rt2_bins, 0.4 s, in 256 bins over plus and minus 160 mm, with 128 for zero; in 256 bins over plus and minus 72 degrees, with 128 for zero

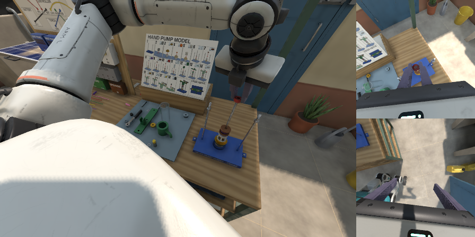R 337 -381 367, 0 0 -100, 0 -100 0, 128. L 510 154 307, 50 2 -87, 4 -100 0, 22. Base. Head 45 46. Camera 128 57 550, 50 49 -71, 70 -71 0

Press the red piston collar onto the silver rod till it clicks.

0 128 128 128 128 128 128 0 128 128 97 128 128 128 255 128 128 128 128 128
